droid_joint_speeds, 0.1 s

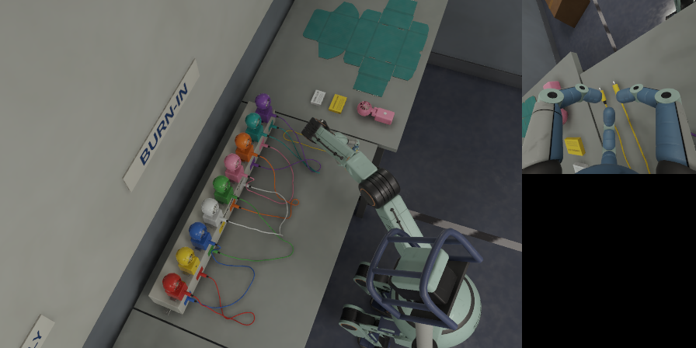R joints 32 27 72 -25 88 -59, 376 -366 76, -51 -31 -80, 68 43 -60, 24, tips 0 -20 133, 17 10 133, -17 10 133. Torso joints 53. Base. Camera 211 709 1868, 22 -42 -88, -92 -40 -4

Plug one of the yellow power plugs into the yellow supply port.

[0.13, 0.44, -0.54, 0.21, 0.35, 0.43, 0.83, 0.000, 0.000, 0.000, 0.000, 0.000, 0.000, 0.000, 0.000, 0.000, 0.000, 0.000, 0.000, 0.00]
